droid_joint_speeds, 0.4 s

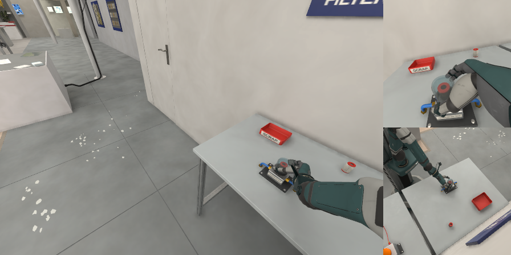R joints -3 9 136 -25 65, 586 65 92, 54 57 -62, 73 -69 0, 76, tips 15 1 124, 21 92 125, 4 92 125. Torso joints 510. Base. Camera 16 215 626, 69 39 -61, 49 -87 0

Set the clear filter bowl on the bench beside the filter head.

[0.00, 0.02, 0.04, -0.12, 0.07, 0.24, 0.001, 0.009, 0.000, 0.000, -0.006, 0.000, 0.000, -0.006, 0.000, 0.000, 0.000, 0.000, 0.000]
